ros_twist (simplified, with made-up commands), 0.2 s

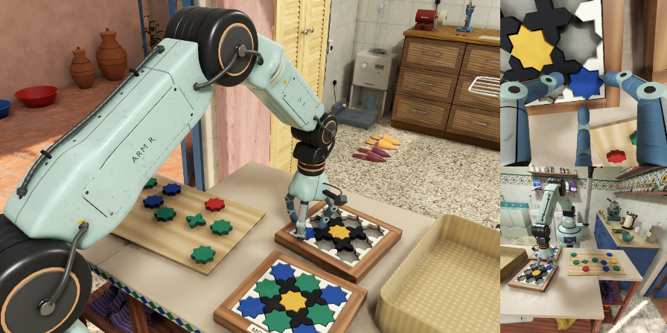R 550 -167 51, 1 0 -100, -56 83 0, 59, tips 0 -37 147, 33 18 147, -33 19 147. Base. Camera -229 -378 641, 80 37 -48, 42 -91 0

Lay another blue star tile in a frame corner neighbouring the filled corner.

twist: {linear: {x: -0.005, y: 0.085, z: 0.066}, angular: {x: 0.00, y: 0.00, z: 0.00}}
gripper: {position: 0.059}
thumb: {thumb_x: 0.000, thumb_y: 0.000, thumb_z: 0.000}
index: {index_x: 0.000, index_y: 0.000, index_z: 0.000}
middle: {middle_x: 0.000, middle_y: 0.000, middle_z: 0.000}
cmd_vel: {linear: {x: 0.000, y: 0.000}, angular: {z: 0.00}}
